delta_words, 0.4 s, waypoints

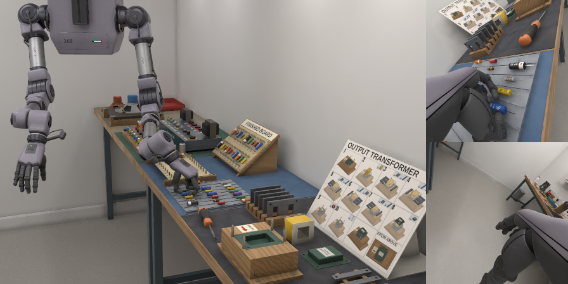R -594 615 1671, -1 100 0, -3 0 -100, 96, tips 15 -12 123, 26 105 124, 5 106 125, -16 106 122, -40 102 103. L -91 707 1805, 3 100 -3, -93 4 35, 13, tips 15 -27 108, 23 -66 109, 5 -43 74, -11 -40 66, -27 -38 59. Base. Camera 1516, 0 27 96, 100 -1 0

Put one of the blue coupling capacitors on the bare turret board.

R up 1 L away 1 close 9t500494500i499508500m500500500r500500500l500500499 B500501500
